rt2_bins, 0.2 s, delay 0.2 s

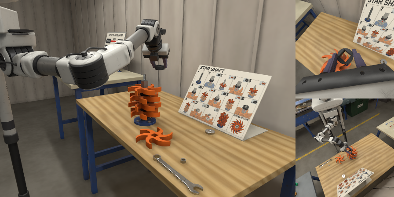R 814 92 295, 38 56 -74, 83 -56 1, 47. Base. Camera 467 -912 446, 26 92 -29, 96 -28 0

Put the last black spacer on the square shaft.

0 114 135 117 128 129 140 174 128 128 128
